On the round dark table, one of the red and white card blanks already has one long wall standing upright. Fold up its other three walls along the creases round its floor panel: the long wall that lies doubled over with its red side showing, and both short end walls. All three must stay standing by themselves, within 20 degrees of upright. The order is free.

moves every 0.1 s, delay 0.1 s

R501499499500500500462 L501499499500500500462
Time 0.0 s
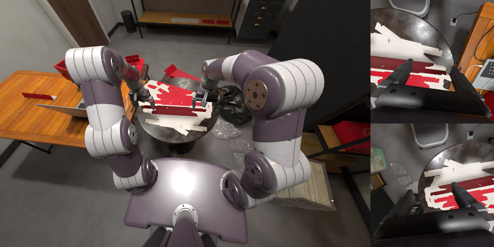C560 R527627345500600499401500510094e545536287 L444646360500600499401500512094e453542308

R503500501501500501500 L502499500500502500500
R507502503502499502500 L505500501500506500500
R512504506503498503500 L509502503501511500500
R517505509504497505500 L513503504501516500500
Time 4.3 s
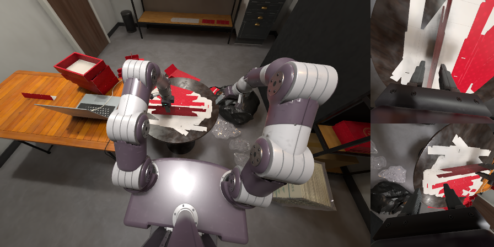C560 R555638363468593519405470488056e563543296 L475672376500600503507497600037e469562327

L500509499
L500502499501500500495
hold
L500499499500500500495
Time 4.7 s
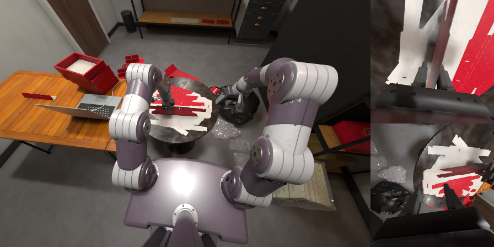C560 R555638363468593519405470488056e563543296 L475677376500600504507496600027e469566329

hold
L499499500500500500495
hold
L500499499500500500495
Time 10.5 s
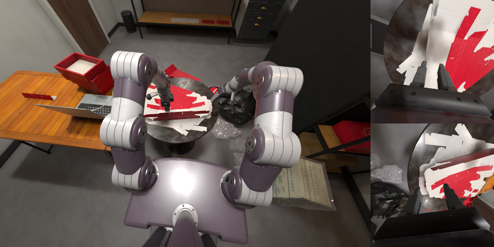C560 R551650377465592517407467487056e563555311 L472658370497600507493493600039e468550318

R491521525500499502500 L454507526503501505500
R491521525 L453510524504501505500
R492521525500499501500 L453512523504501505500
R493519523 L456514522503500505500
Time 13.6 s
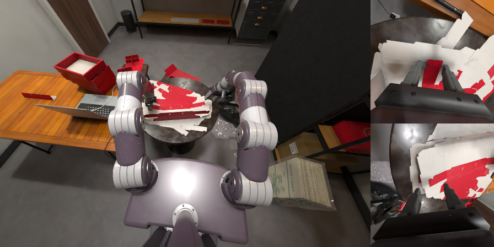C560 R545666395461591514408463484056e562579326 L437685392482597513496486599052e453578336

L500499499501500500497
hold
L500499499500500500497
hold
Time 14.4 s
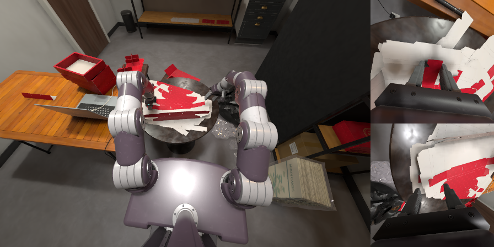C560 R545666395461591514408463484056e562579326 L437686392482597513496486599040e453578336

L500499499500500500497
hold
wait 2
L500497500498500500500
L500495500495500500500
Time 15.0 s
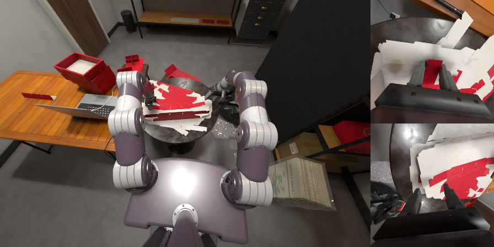C560 R545666395461591514408463484056e562579326 L437686392482597513496486599037e453578336

L500492501491500499500
L501491502488500499500
L500491501489500499500
L500493500492500499500
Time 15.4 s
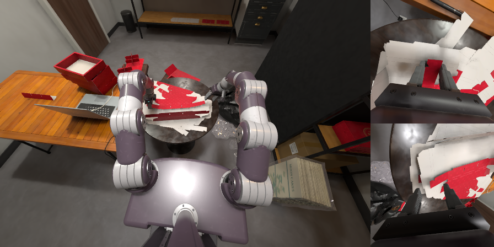C560 R545666395461591514408463484056e562579326 L437683393483598502497498600037e453581338

L500496500
hold
hold
hold
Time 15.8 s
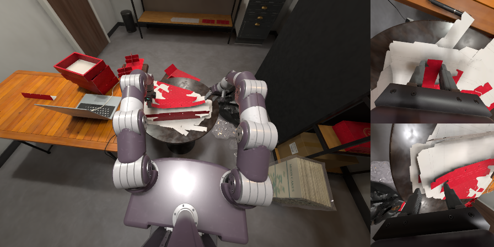C560 R545666395461591514408463484056e562579326 L437682393483598495497505600037e453584339

L500499499500500500515
hold
hold
hold
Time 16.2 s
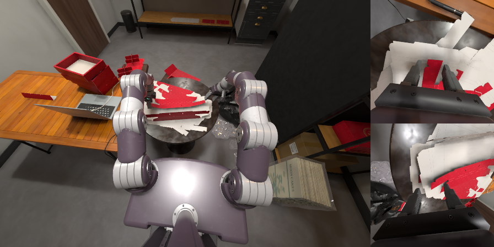C560 R545666395461591514408463484056e562579326 L437682393484598494497505600052e453584339

L501493498
L501484498
L506477498502500500540
L516476498506500498540
L527482499510499496537
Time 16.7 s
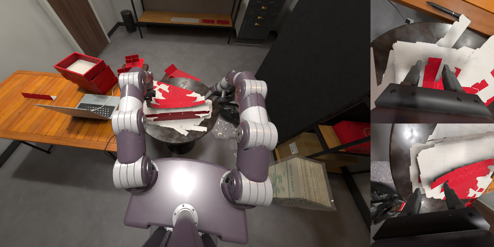C560 R545666395461591514408463484056e562579326 L438676393484599496497504600058e453580338

L536490500513499495500
L542496501515499495500
L544498502516499494500
L544498502516499494500
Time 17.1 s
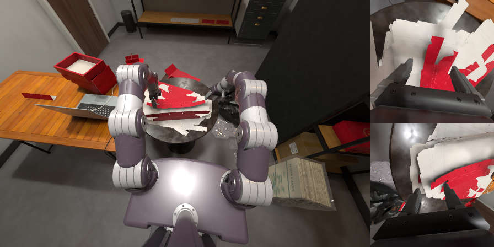C560 R545666395461591514408463484056e562579326 L451672393489599513495486599094e459569333

L544498502515499494500
L546500502512499495500
L547503502507500497500
L544505502
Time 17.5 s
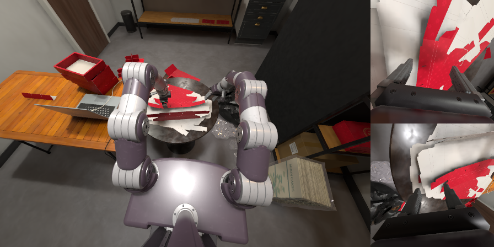C560 R545666395461591514408463484056e562579326 L470672395496594533492467594094e467565329

L534504502501500499500
L522503501
hold
hold
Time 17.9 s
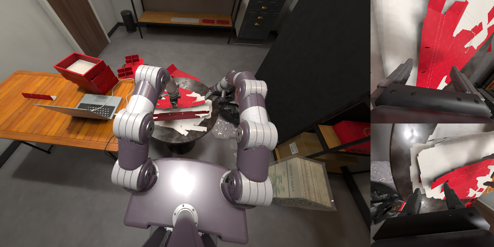C560 R544666395461591514408463484056e562579326 L484674396497593535491464593094e475568329

hold
L500499499
L500500499
L500505501
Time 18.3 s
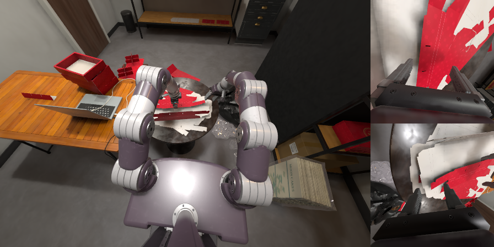C560 R545666395461591514408463484056e562579326 L485674396497593536492464593094e476568329

L500512504
L500519506
L499521509
L499516510
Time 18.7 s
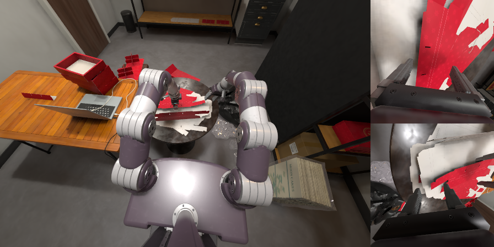C560 R544666395461591514408463484056e562579326 L485680398497594535492465593094e476573331

L499506510
L499494509502500500500
L499485507503500500500
L499478507504500500500
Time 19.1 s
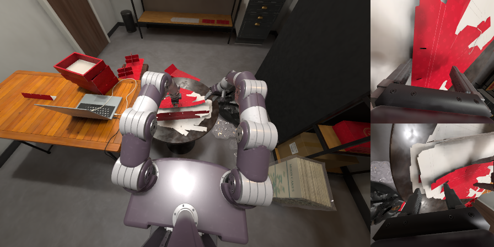C560 R544666395461591514408463484056e562579326 L484682402497593536492463593094e476577334

L499475508504500500500
L498471512505500501500
L498469517506500501500
L498469522507500501500
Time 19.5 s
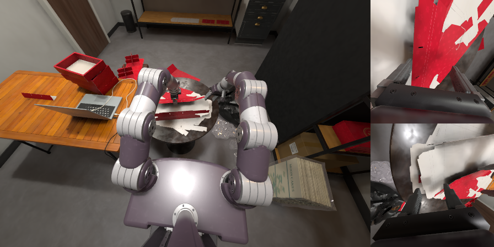C560 R545666395461591514408463484056e562579326 L484671407496591542492457590094e475572332

L498472526507500500500
L497476530508500500500
L497481532508500501500
L497487532507500501500
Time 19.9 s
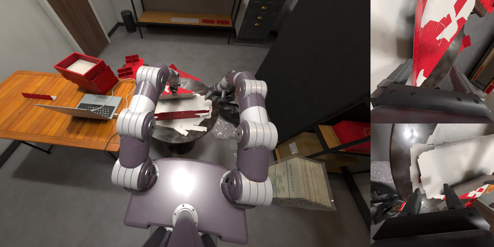C560 R545666395461591514408463484056e562579326 L483661419496586551492449585094e474571332

L497492529506500500500
L498496520
L499498512
L500499505
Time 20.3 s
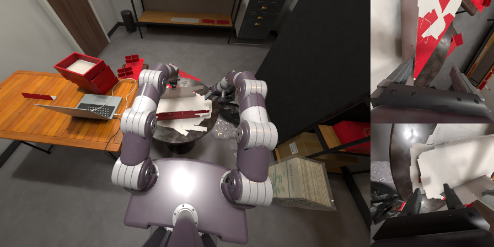C560 R545666395461591514408463484056e562579326 L482658429496582556492443582094e474577335

hold
L500499499
hold
R500501499500500500524 L500498498
R498509502 L500494492500499500500
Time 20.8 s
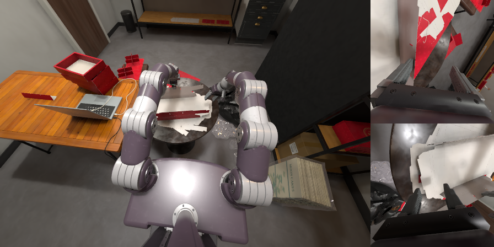C560 R545666395461591514408463484056e562579326 L482658431496582557492443582094e474578336

R496519504500499500500 L500489485499497499497
R493528504 L498484480498494496500
R490532503 L495484477496490492500
R488529501 L488489478494487490500
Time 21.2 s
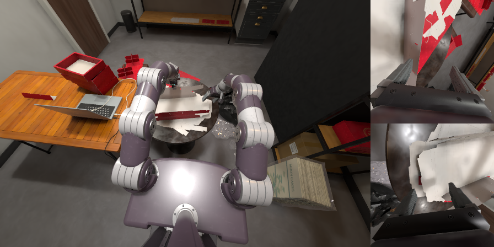C560 R543673396461591513408463484080e562585328 L482654426495583556488444582094e473572333

R487522499 L481497479493485490500
R488511498 L477502480493485489497
R489501498 L477503480493485489500
R490490498 L478502480493485489497
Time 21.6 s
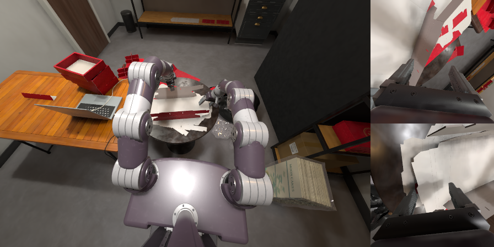C560 R538683397461591513408463484080e559593330 L475652417497588548464455581089e469565330

R490483498 L477502480494485490500
R490476498 L477502481494486490497
R487474497 L478502481494486490500
R482472496 L478502480493485489497
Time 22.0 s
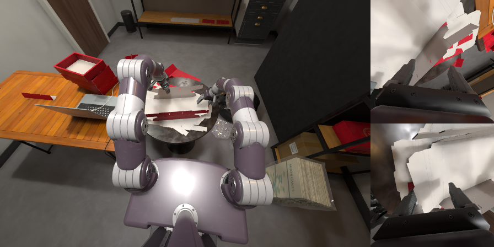C560 R534677396461591514408463484080e557587329 L466654410502592540441469574083e463562328

R477473496 L478502480493485489500
R472476496 L477502481494486490500
R469480496 L478502482494486490500
R467485495 L478502481494485490500
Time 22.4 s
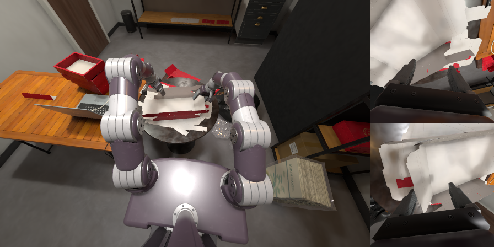C560 R525667395461591514408464484080e552579327 L457655402508594533423485562080e456559326

R468490496 L478502481493485490500
R475494497 L478502481494486490500
R483497498 L479502481494486489500
R492499498 L479502481494485489500
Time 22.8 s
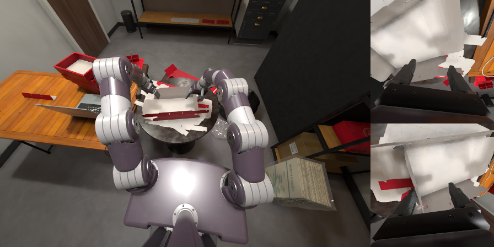C560 R513662394462591514408464484080e545577325 L448656394516595527411503545080e449558324

L479504483493485490500
L479512486493486490500
R501499499 L478522491494486490500
L477530495494485490500
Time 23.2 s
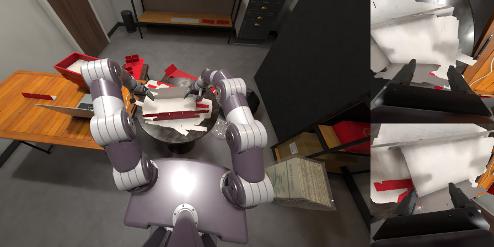C560 R510662393461591514408464484080e544577325 L439659388526594522405520524080e441560323

L477534496494486490500
L482528497495488492500
L487520498497491495500
L494510499499495498500
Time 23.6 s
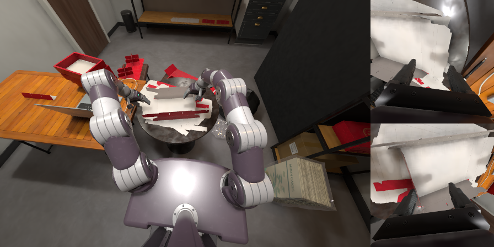C560 R510662393461591514408464484080e544577325 L430672386535591520406535502080e432572327

hold
hold
hold
hold
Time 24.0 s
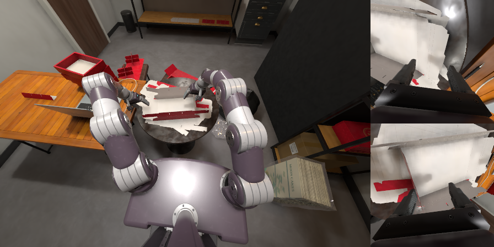C560 R510662393461591514408463484080e544577325 L428675386536591521407537498080e430574327

hold
hold
R502499499
hold
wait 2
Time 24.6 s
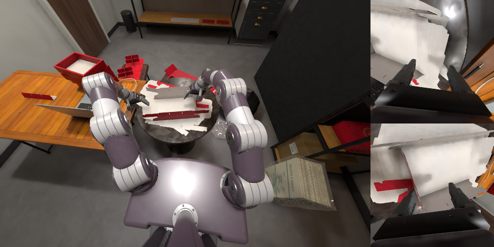C560 R511662393461591513408463484080e544577325 L428675386536591521407537498080e430574327

R506494499 L502505499
R512488499500500500514 L504512500
R517478498 L507519501
R517471496 L509521501
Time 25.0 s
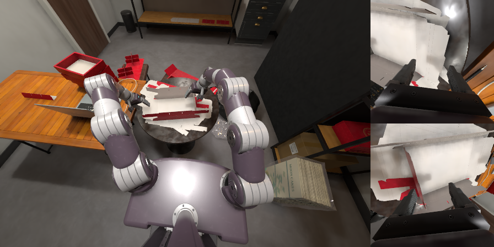C560 R514660394461591514408464484093e545575325 L429678386536591521407537498080e430576328

R512467490 L511515500
R506468485 L512504500
R502473484 L511492500
R501480487500499500500 L510484499
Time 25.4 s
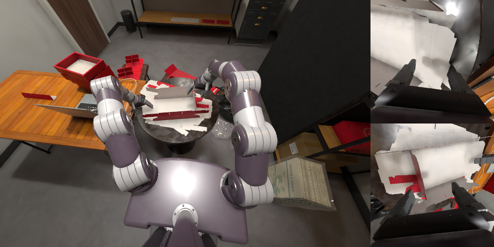C560 R518647390461591514408464484094e548565320 L434683387536591521407537498080e432580330

R501489493 L511477500
R501496497 L514474500
L519472500
L523472500
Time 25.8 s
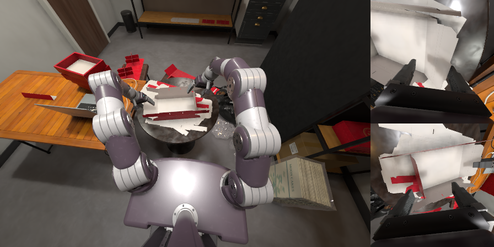C560 R518643388461591514408464483094e549561317 L438674387535591521407537498080e435573329

L528474501
L532478501
L535484502500501499500
L535489502
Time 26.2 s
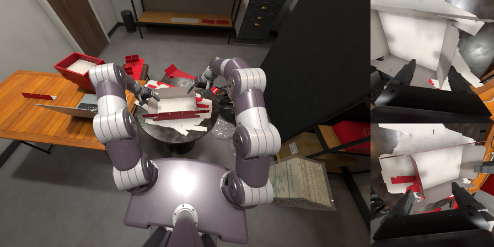C560 R518643388461591513408464483094e548561317 L450665388535591521407536498080e442565327

L528494501
L519497500
L509499500
hold
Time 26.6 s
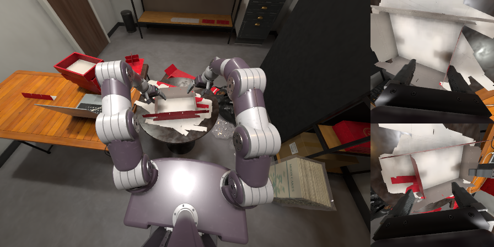C560 R518643388461591513408464483094e548561317 L460663389536591521407537499080e448562326

hold
hold
L494494498
L489488497500500500514
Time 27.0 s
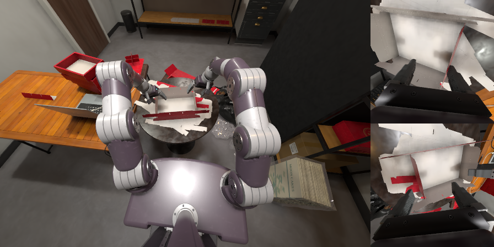C560 R518643388461591513408464483094e548561317 L460663389536591521407537499080e449563327

L485478495
L485471493
L490467488
L497468484
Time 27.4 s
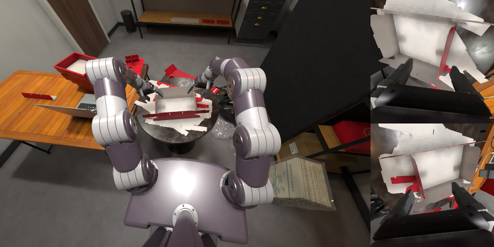C560 R518643388461591513408464483094e548561317 L454653387536591521407537499094e446558323

L501473485
L501481488
L501490493
L501496497
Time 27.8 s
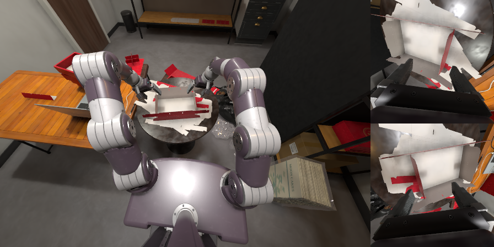C560 R518643388461591513408464483094e548561317 L453644382536591521407537499094e447550316

hold
hold
hold
hold
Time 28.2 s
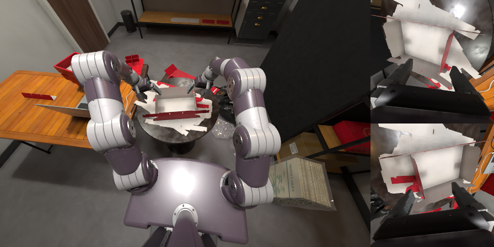C560 R518643388461591513408464483094e548561317 L453644382536591521407537499094e447549315

hold
hold
hold
hold
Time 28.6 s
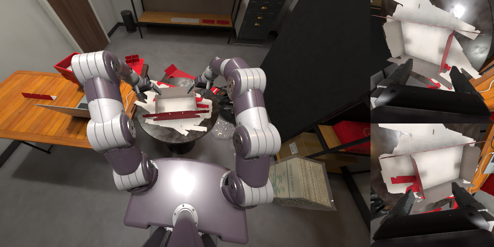C560 R518643388461591513408464483094e548561317 L454644382536591521407537499094e447549315

hold
hold
hold
hold
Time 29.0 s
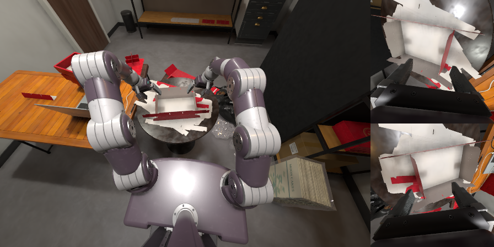C560 R518643388461591513408464483094e548561317 L453644382536591521407537499094e447549315

done
